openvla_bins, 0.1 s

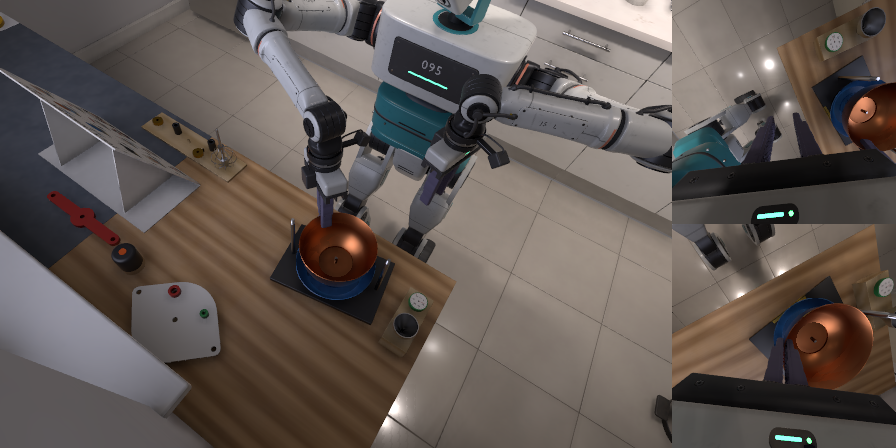R -25 -10 863, -2 66 75, 37 70 -61, 4. L 214 -68 837, -9 53 84, -75 52 -40, 34. Base. Camera 1647, 8 -53 -84

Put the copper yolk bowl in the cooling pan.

128 131 133 128 128 128 1 128 128 128 128 128 128 67 128 128 128
